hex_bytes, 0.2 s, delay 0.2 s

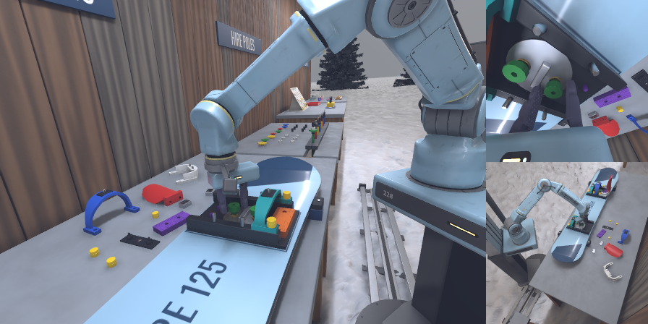R -55 247 471, -1 100 0, -90 -1 -43, 39. Base. Camera 325, -2 30 95, 100 7 0

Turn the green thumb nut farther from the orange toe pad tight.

86D7E98047FB80128676C800800800
